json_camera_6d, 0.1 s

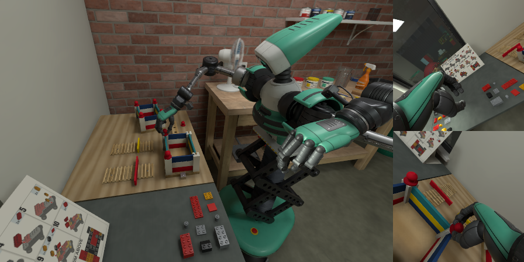R -162 4 946, -11 86 50, -88 15 -44, 14, tips 15 32 124, 24 60 125, 6 62 125, -10 43 56, -22 41 51. L 212 79 416, -28 85 44, 93 14 33, 17, tips 15 -31 124, 24 -62 126, 6 -63 126, -10 -40 66, -21 -39 60. Base. Camera 1385, 3 -86 -52
{"right": {"position": [-0.162, 0.004, 0.946], "rotation": [0.455, 0.487, -0.745, -0.884, 0.147, -0.444], "gripper": 0.014, "thumb": [0.015, 0.032, 0.124], "index": [0.024, 0.060, 0.125], "middle": [0.006, 0.062, 0.125], "ring": [-0.010, 0.043, 0.056], "little": [-0.022, 0.041, 0.051]}, "left": {"position": [0.212, 0.079, 0.416], "rotation": [-0.216, -0.503, 0.836, 0.934, 0.141, 0.327], "gripper": 0.017, "thumb": [0.015, -0.031, 0.124], "index": [0.024, -0.062, 0.126], "middle": [0.006, -0.063, 0.126], "ring": [-0.010, -0.040, 0.066], "little": [-0.021, -0.039, 0.060]}, "base": [0.000, 0.000, 0.000]}

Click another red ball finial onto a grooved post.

{"right": {"position": [-0.163, 0.013, 0.953], "rotation": [0.455, 0.487, -0.745, -0.885, 0.153, -0.440], "gripper": 0.000, "thumb": [0.017, 0.049, 0.118], "index": [0.022, 0.049, 0.122], "middle": [0.006, 0.053, 0.121], "ring": [-0.010, 0.043, 0.056], "little": [-0.021, 0.041, 0.051]}, "left": {"position": [0.210, 0.080, 0.416], "rotation": [-0.217, -0.503, 0.837, 0.935, 0.140, 0.326], "gripper": 0.017, "thumb": [0.015, -0.031, 0.124], "index": [0.024, -0.062, 0.126], "middle": [0.006, -0.063, 0.126], "ring": [-0.010, -0.040, 0.066], "little": [-0.021, -0.039, 0.060]}, "base": [0.000, 0.000, 0.000]}
